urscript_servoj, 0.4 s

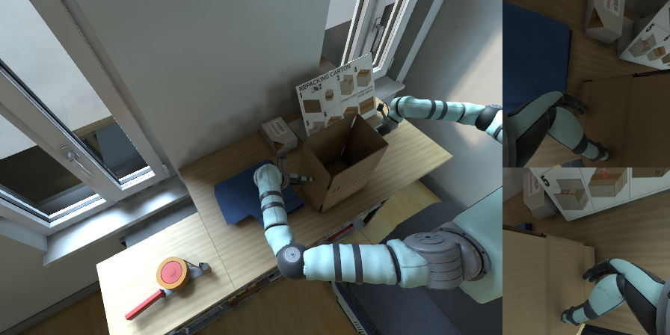R joints 61 46 -53 93 122 -76 118, 471 -24 142, -45 86 -25, 43 -4 -90, 63, tips 17 2 105, 19 75 106, 4 81 105. L joints 49 71 -46 84 149 -90 90, 469 261 141, -43 -87 -24, -43 -3 90, 69, tips 12 1 105, 17 -80 105, 4 -80 105. Torso joints 249. Base. Camera 106 625 983, 52 -21 -83, -47 -88 -7
servoj([1.0617, 0.7995, -0.9279, 1.6239, 2.1306, -1.3274, 2.0620]) # right
rq_move(55) # right
set_thumb([0.017, 0.002, 0.105]) # right
set_index([0.019, 0.075, 0.106]) # right
set_middle([0.004, 0.081, 0.105]) # right
servoj([0.8469, 1.2320, -0.8030, 1.4678, 2.6023, -1.5685, 1.5682]) # left
rq_move(38) # left
set_thumb([0.012, 0.001, 0.105]) # left
set_index([0.017, -0.080, 0.105]) # left
set_middle([0.004, -0.080, 0.105]) # left
set_torso([0.249])
set_base([0.000, 0.000, 0.0000])

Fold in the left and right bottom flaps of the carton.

servoj([1.0510, 0.8223, -0.9188, 1.6243, 2.1516, -1.3378, 2.0413]) # right
rq_move(35) # right
set_thumb([0.013, -0.002, 0.104]) # right
set_index([0.018, 0.080, 0.105]) # right
servoj([0.8427, 1.2425, -0.7991, 1.4421, 2.6232, -1.5928, 1.5505]) # left
rq_move(34) # left
set_thumb([0.013, 0.002, 0.104]) # left
set_index([0.018, -0.080, 0.105]) # left
set_base([0.000, 0.000, 0.0001])
